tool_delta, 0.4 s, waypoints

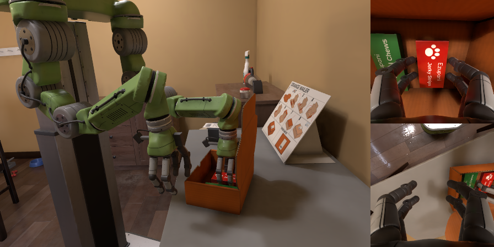R -51 321 561, 14 99 5, 44 -10 89, 60, tips 19 -38 147, 18 38 146, -18 38 146, -18 -38 147. L 124 436 763, 0 100 0, 40 0 92, 65, tips 19 40 146, 18 -41 146, -18 -41 146, -18 40 146. Base. Camera 1255, -2 29 96, 100 7 0

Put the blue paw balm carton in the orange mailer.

R500500500500500500499t500500500i500500500m500500500r500500500 L500501479500500500501t499501501i500500500m500500500r500501501 B500500500
